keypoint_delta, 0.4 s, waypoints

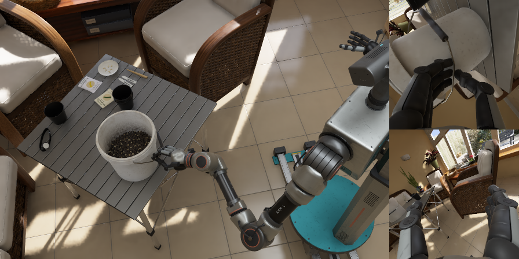R 618 1395 1357, -83 7 56, 54 39 75, 126, tips 0 -75 145, 23 74 147, 0 74 147, -23 74 147. L -257 1470 815, -88 37 31, 9 76 -64, 0, tips 0 9 143, 23 -10 146, 0 -9 146, -23 -8 146. Camera 1609, -6 84 54, 100 7 0

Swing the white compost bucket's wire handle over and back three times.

R500500500 L509452494523519529518515522t500501501i500502500m500501500r500501500
